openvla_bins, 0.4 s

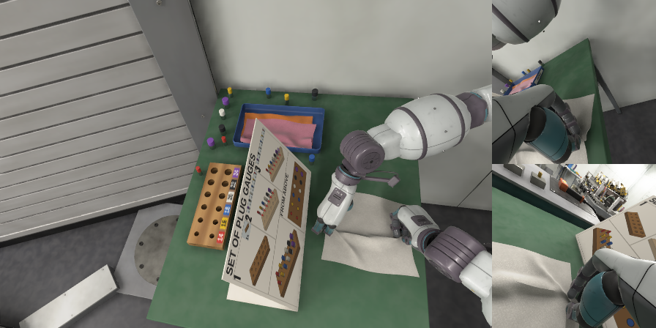R 244 171 953, 9 50 86, -65 69 -33, 7, tips 22 45 152, 30 71 153, 6 74 154. L 435 198 906, 9 54 84, 17 82 -54, 0, tips 23 -53 150, 30 -69 152, 6 -71 153. Base. Camera 945, -14 -52 -84

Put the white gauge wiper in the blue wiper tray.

128 129 130 128 128 128 10 127 121 131 128 132 130 128 129 129 128 128 128 128 128 128 15 128 134 130 128 125 129 128 128 129 128 128 128
